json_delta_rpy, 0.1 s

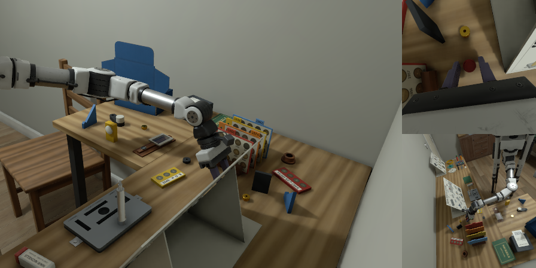R 914 -265 26, 32 -41 -85, -79 -61 0, 40. Base. Camera 552 -964 606, 32 82 -48, 95 -31 9

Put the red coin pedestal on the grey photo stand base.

{"arm": {"position": {"x": 0.2, "y": 0.1, "z": 0.6}, "grip": 0.00}}
